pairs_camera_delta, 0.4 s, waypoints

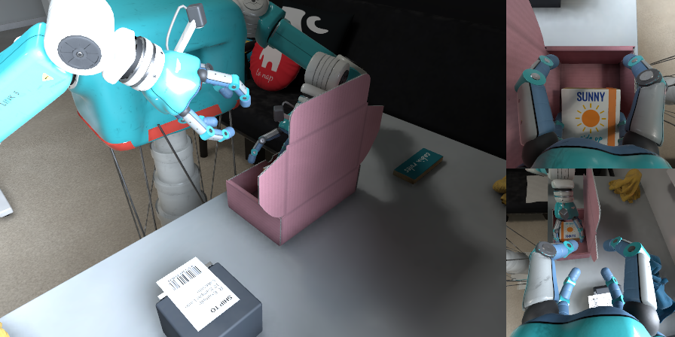R -39 -83 559, 68 30 67, 6 89 -45, 52, tips 0 -33 123, 33 0 123, 0 33 123, -33 0 123. L 57 5 797, -41 89 18, -91 -40 -11, 122, tips 0 64 123, 63 0 123, 0 -72 120, -72 0 120. Camera 575, -2 -81 -59

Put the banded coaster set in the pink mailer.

R: position x=+0 y=+0 z=+0 rotation rx=-0.1 ry=+0.1 rz=+0.0 grip=-1 thumb thumb_x=+0 thumb_y=+0 thumb_z=+0 index index_x=+0 index_y=+0 index_z=+0 middle middle_x=+0 middle_y=+0 middle_z=+0 ring ring_x=+0 ring_y=+0 ring_z=+0 | L: position x=+1 y=+40 z=+28 rotation rx=+0.0 ry=-0.1 rz=-0.3 grip=-14 thumb thumb_x=+0 thumb_y=+0 thumb_z=+0 index index_x=+0 index_y=+0 index_z=+0 middle middle_x=+0 middle_y=+50 middle_z=+1 ring ring_x=+50 ring_y=+0 ring_z=+1
